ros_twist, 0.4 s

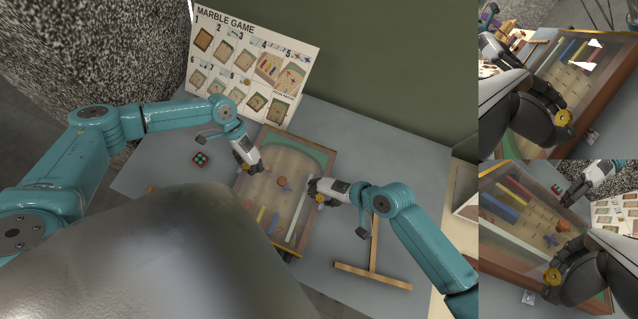R 416 -134 73, 0 -1 -100, 27 96 -1, 29, tips 15 24 124, 24 68 125, 6 69 125. L 420 110 73, 0 1 -100, 26 97 1, 29, tips 15 -25 124, 23 -68 125, 6 -69 125. Base. Camera 138 16 808, 37 15 -92, 41 -91 1

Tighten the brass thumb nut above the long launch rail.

right_twist: {linear: {x: -0.002, y: 0.001, z: 0.000}, angular: {x: 0.00, y: 0.01, z: 1.79}}
right_gripper: {position: 0.029}
right_thumb: {thumb_x: 0.000, thumb_y: 0.000, thumb_z: 0.000}
right_index: {index_x: 0.000, index_y: 0.000, index_z: 0.000}
right_middle: {middle_x: 0.000, middle_y: 0.000, middle_z: 0.000}
left_twist: {linear: {x: -0.003, y: 0.000, z: -0.002}, angular: {x: 0.00, y: -0.01, z: 1.79}}
left_gripper: {position: 0.029}
left_thumb: {thumb_x: 0.000, thumb_y: 0.000, thumb_z: 0.000}
left_index: {index_x: 0.000, index_y: 0.000, index_z: 0.000}
left_middle: {middle_x: 0.000, middle_y: 0.000, middle_z: 0.000}
cmd_vel: {linear: {x: 0.000, y: 0.000}, angular: {z: 0.000}}
